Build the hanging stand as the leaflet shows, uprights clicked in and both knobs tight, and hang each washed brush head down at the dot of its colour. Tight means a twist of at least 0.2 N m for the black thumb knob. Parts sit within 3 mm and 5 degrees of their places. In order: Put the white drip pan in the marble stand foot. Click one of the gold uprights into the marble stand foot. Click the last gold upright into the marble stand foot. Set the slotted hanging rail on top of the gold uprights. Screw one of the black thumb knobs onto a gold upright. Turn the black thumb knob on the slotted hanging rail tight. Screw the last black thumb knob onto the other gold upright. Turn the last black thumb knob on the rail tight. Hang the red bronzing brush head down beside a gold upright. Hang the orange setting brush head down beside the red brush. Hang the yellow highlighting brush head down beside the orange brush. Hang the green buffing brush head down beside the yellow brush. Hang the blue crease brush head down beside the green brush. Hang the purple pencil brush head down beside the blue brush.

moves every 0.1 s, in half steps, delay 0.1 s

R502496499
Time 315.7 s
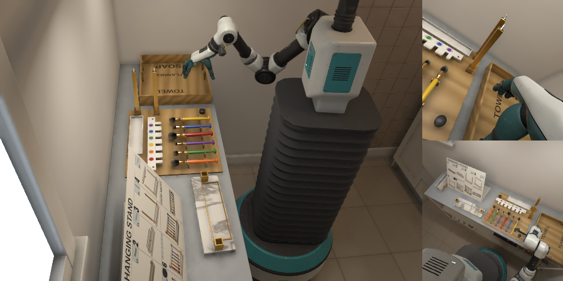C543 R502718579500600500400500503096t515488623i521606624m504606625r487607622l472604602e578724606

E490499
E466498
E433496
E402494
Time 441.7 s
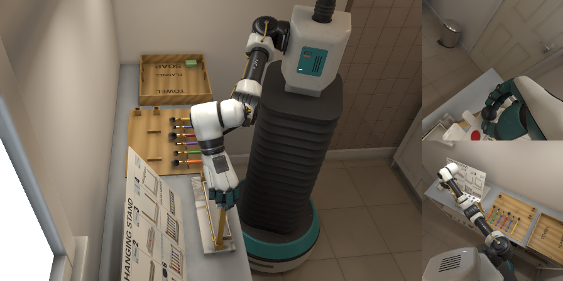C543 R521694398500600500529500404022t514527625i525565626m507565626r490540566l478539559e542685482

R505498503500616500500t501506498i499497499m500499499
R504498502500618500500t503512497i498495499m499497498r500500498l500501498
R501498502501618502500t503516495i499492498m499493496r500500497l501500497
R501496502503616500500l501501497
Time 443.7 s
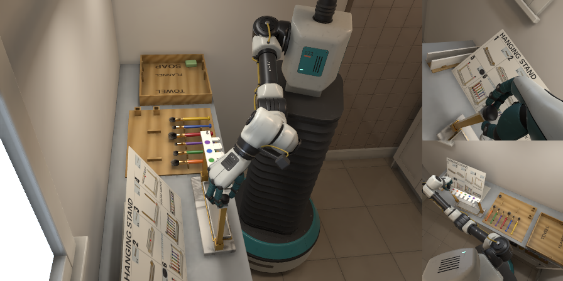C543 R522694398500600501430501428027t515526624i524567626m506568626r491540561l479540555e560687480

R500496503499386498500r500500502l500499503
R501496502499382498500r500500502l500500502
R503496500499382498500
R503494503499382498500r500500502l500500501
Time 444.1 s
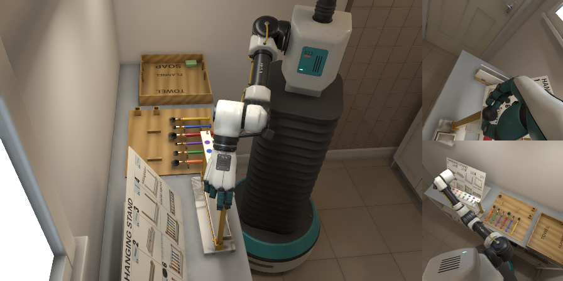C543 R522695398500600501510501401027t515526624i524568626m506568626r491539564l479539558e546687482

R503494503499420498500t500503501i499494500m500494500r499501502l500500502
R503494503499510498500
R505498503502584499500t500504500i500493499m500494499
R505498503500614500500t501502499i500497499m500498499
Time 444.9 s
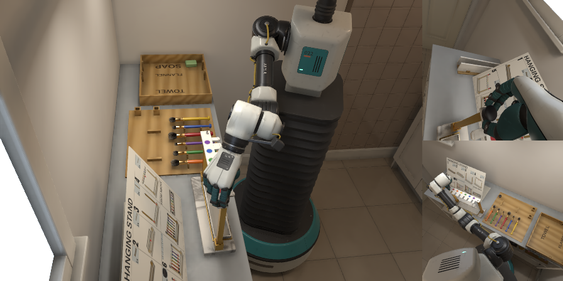C543 R522694398501600500433501426021t515528624i524564626m506563625r490540563l479539558e559688481

R504496502501604502500i499491497r500500497l501500497
R504496502501578502500
R504496502501556502500r500500497l500500498
R504496502501546502500r500501497l500500498
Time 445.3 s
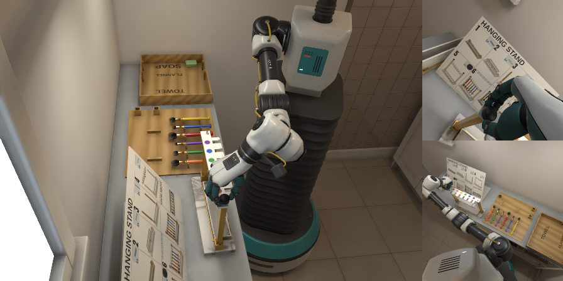C543 R522694398501600500403501477020t514528624i525564625m507563625r490540560l479539555e562677477

R503496500501544502500
R504496499500542500500t502513496i498493498l500500498
R504496502500516500500t501506499i499497499m500497499l500501500
R504496502500482500500t501499500i500501500m500501500r500499501l500500501
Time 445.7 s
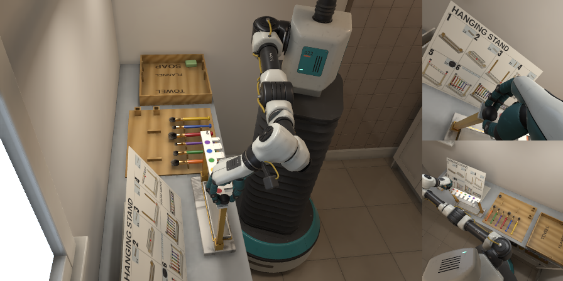C543 R522694398500600500400500502021t514528624i524564625m507564626r490541558l479539553e562665475

R504496502500462500500t501497500i500502500m500503500
R503496503500458500500i500502500
R503496503500458500500
R503496503500450500500t500501500
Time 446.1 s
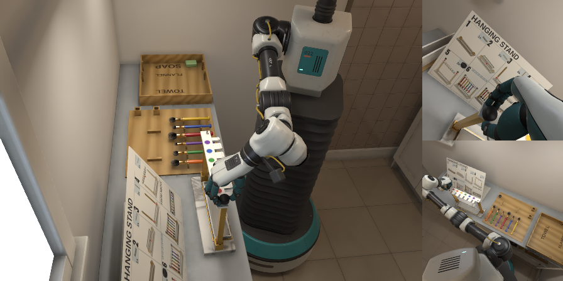C543 R522694398500600500404501473026t515525624i524566626m506567626r490540559l478539554e562677477

R501498502500424500500t500501500
R501498502500404500500
R501496504500390500500
R501496504500386500500
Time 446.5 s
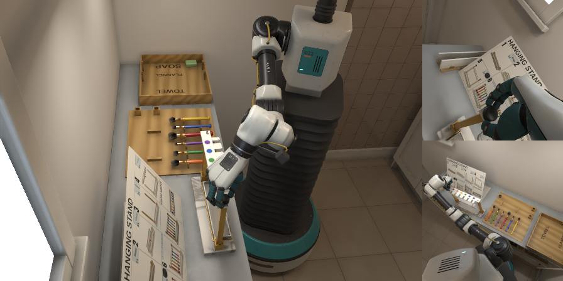C543 R522694398501600501442501419026t515526624i524567626m506567626r490539559l478539554e558688481

R501496502499384498500
R501496502499384498500
R501494502499384498500
R501496502499390498500i500501500m500501500r500500501l501500501
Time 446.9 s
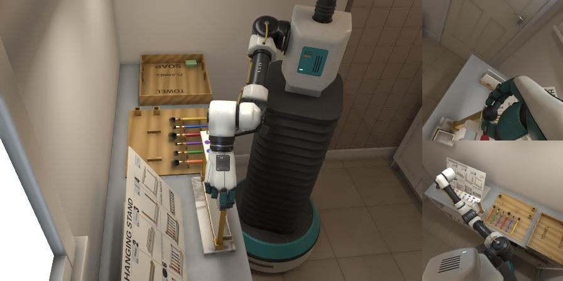C543 R522695398500600501525501403026t515526624i524567626m507567626r490539559l478539554e543686482

R503494503499432498500r500500502l501500502
R503494503499476498500
Rr500500502l500500502
R503496503r500500502l500500502
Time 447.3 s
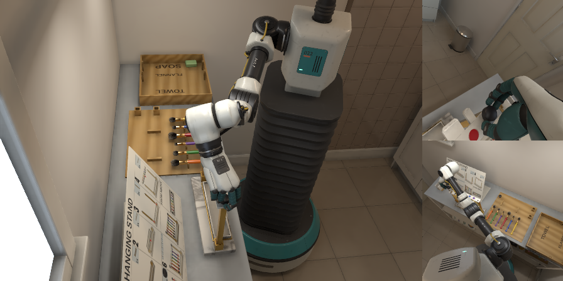C543 R522694398500600500553500415027t515526624i524568626m507568626r490540561l479539556e538680481

hold
Rr500500502
R503498503
Rl500500501
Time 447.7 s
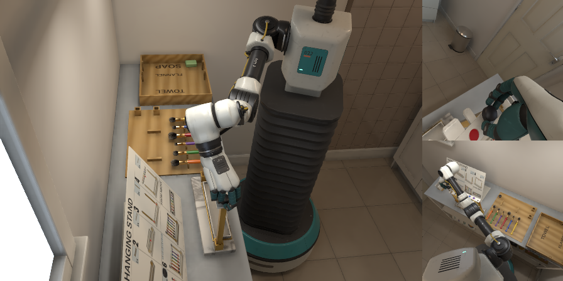C543 R522694398500600500553500415027t515526624i524568626m507568626r490539564l479539557e538680481

Rr500501501l500500502
R503496503r500501502
Ri499500500
hold
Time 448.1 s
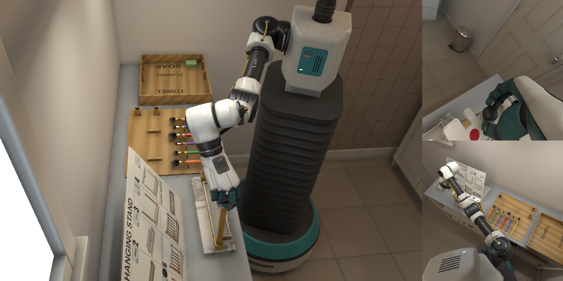C543 R522694399500600500553500415027t515526624i524568626m507568626r490540565l478539559e538680482

R503498503501526502500t500504501i500494500m500494500
R504498502503572500500i500494500
R506498500500604500500t500505500i500499499m500499499
R504498502501618502500t501505498i499498499m500497498
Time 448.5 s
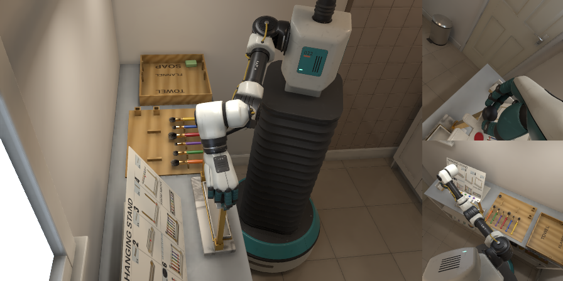C543 R522694398501600500510500401023t514527625i524565626m507566626r490540566l478539559e545688482

R503498503501618502500t502510497i499496499m499495498r500500498l500500498
R503496500501616502500t503514496i499492498m499491497r500500497l501500497
R503496500501616502500t503514496i499491498m499491497
R504496502501612504500t503514496r500500497l501501497
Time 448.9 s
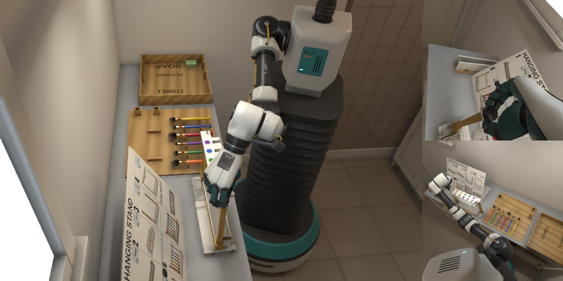C543 R522695398502600500430502429021t514529624i524564625m506565625r490540563l479539557e559687480

R503496503501598504500t503515496i499493498r500500497
R503496503501572504500l500500498
R503496503501552502500r500500497l500500498
R503496503500544500500
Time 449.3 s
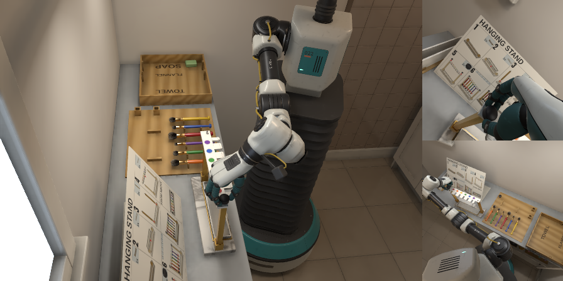C543 R522695398500600501402500479020t515529624i524564625m506564625r491540560l479540554e562676477

R503496500500542500500r499501497l500501498
R504494502500538500500t502512497i499494498m500494498
R503496503500510500500t501504499i499498499m500498499r500500501l501500500
R503496503500476500500t500499500i500501500m500501500l500499501
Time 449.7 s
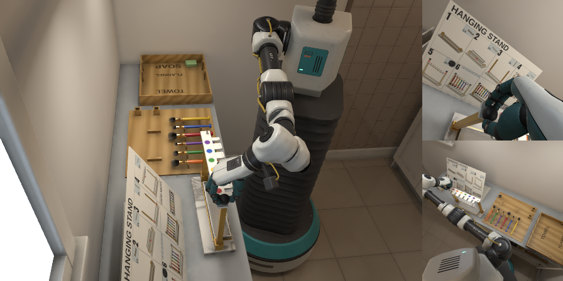C543 R522695398500600501400500501021t515529624i524564625m506565625r490541558l479540552e562666475

R503496503500460500500t500497500i500503500m500503500
R503496503500458500500
R503496503500456500500
R503498503500440500500i500501500r500500501l500500502
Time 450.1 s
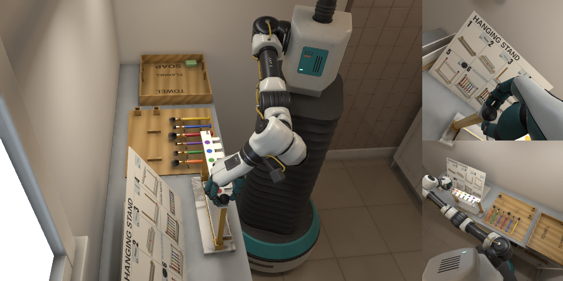C543 R522694398500600501404501471027t515526624i524567625m506568626r490540559l478539553e562678477

R503498503500416500500r500500502l500500503
R503496503499400498500i499500500l500500503
R500496503499394498500r500500502l500500503
R501496502500390500500r500500502
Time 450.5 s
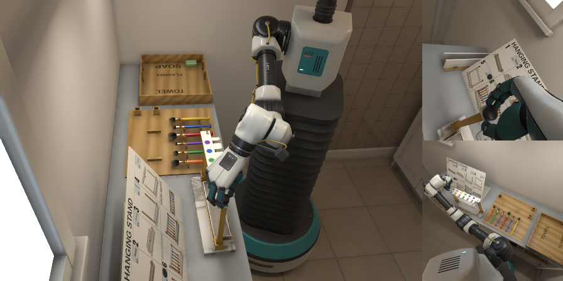C543 R522695399501600501446501416027t515526624i524568625m506568626r490540561l478539557e557689481

R501496502500388500500
R503496500499388498500r500500502l501500502
R501496502499390498500r500500502
R503494503499414498500
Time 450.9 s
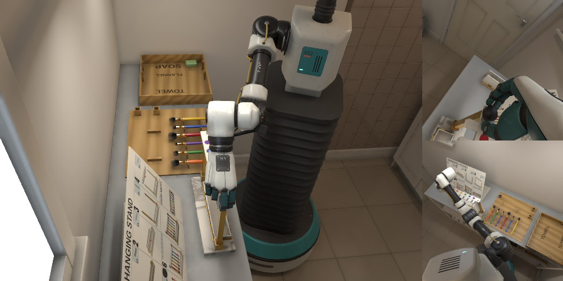C543 R522695398499600501527501404027t515526624i524567625m506568626r490540564l479539559e543686482

R503494503500458497500r500500502
hold
R504496502499500498500
hold
